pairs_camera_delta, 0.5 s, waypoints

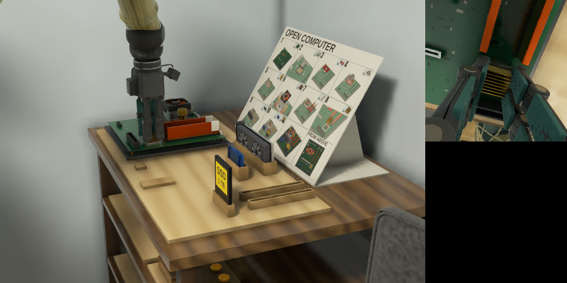R -146 -28 1467, 2 94 35, 37 32 -87, 27. Camera 544, -1 -94 -35

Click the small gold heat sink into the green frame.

position x=+0 y=+13 z=+5 rotation rx=-0.4 ry=+0.1 rz=+0.0 grip=-27
